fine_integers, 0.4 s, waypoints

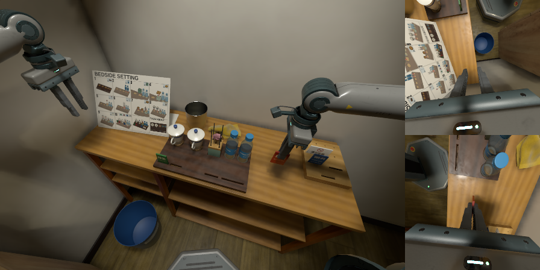R 462 -325 159, 0 0 -100, 93 -36 0, 5. L 632 416 277, 0 0 -100, -93 36 0, 30. Base. Camera 134 -6 655, 67 -5 -74, -7 -100 0
46163,-32488,15949,25912,17694,-42,537,63209,41591,27696,-17760,25909,47,2970,0,0,0

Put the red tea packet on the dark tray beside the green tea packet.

48645,-16688,15629,25950,17728,33,647,63197,41638,27705,-17760,25911,35,2970,-12,7,0
